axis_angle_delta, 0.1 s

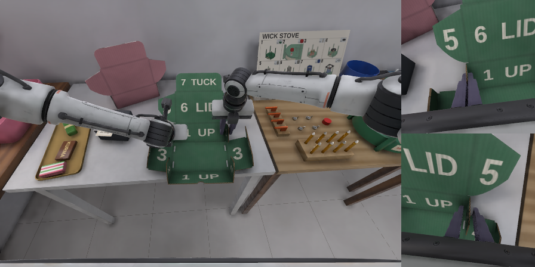R 571 -103 50, 17 0 -98, 2 -100 0, 24. L 566 108 50, 64 1 -77, 2 -100 0, 2. Base. Head 0 52. Camera 145 0 569, 62 0 -78, 0 -100 0

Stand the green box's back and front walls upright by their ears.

right position: -0.2 0.0 -0.2; rotation: 0.00 1.00 0.00 11.0
left position: 0.0 0.0 0.0; rotation: 0.17 -0.99 -0.02 2.7; gripper: 0.0
base: 0.0 0.0 0.0
